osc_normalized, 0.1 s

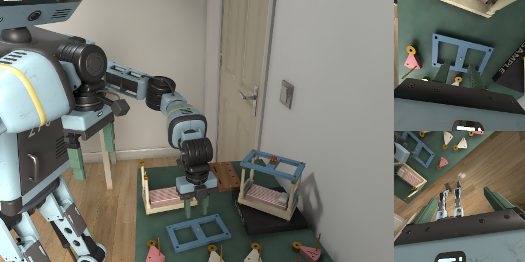R 362 -204 1160, 0 -1 -100, 0 -100 1, 110. L 532 7 883, -1 0 -100, 83 56 -1, 42. Base. Camera 707 -703 1496, -22 88 -43, 97 24 1

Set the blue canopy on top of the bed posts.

[0.000, 0.000, 0.000, 0.000, 0.000, 0.000, -1.00, 0.010, -0.003, -0.068, 0.000, 0.000, 0.000, 0.24, 0.000, 0.000, 0.000]
